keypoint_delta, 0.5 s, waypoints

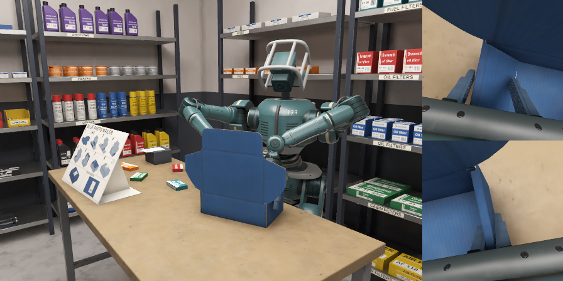R -9 474 1195, -19 93 -33, -86 0 50, 9. L 179 444 1073, -20 90 -38, -86 2 51, 60. Base. Camera 1303, 0 20 98, 100 1 0

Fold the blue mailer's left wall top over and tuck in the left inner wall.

R501502501491498501507498491 L506512503535499480467500520 B500500500
